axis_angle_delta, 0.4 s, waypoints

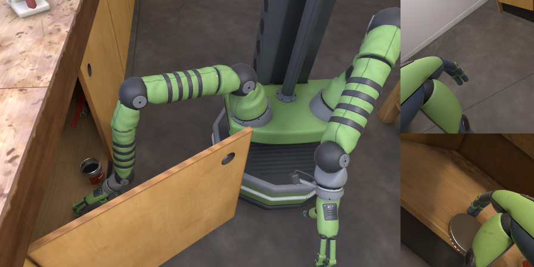R 318 -843 -3, 5 -22 -97, 21 -95 23, 118, tips 15 -35 137, 23 115 142, 6 116 141. L 633 -119 390, 0 0 -100, -100 0 0, 118, tips 15 27 141, 23 -110 144, 6 -110 144. Camera 939 -458 1217, -64 5 -76, 7 100 1

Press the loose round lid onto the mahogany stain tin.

right position: 0.3 -0.8 0.1; rotation: -0.95 -0.30 0.01 3.9; gripper: 10.8; thumb: 0.0 1.5 0.6; index: 0.0 -1.4 0.2; middle: 0.0 -1.6 0.2
